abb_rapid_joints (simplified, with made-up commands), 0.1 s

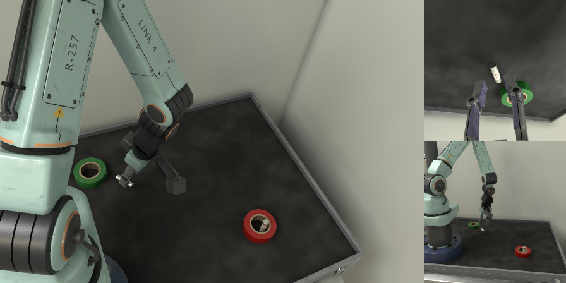R joints -61 42 -36 143 -41 2 -91, 149 191 50, -17 25 -95, -82 -58 0, 26. Camera 56 -210 660, 34 53 -77, 90 -41 12
MoveAbsJ [-61.3,41.6,-35.8,142.7,-40.6,1.7,-91.3], v10, fine, tool0;
g_MoveTo 25.9;

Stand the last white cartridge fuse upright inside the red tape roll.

MoveAbsJ [-60.7,43.8,-34.9,142.2,-41.0,0.0,-91.5], v100, fine, tool0;
